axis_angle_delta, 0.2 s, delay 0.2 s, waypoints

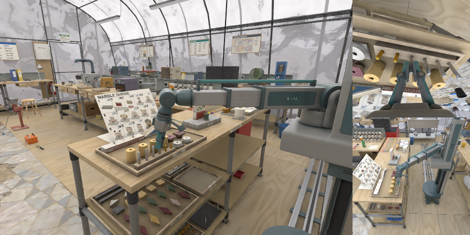R 577 530 936, 19 5 -98, -27 96 0, 9. Base. Camera -16 1086 1294, 64 -72 -27, -75 -66 0

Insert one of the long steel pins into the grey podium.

position: 0.0 -1.0 5.0; gripper: 0.0
base: 0.0 -0.1 0.0
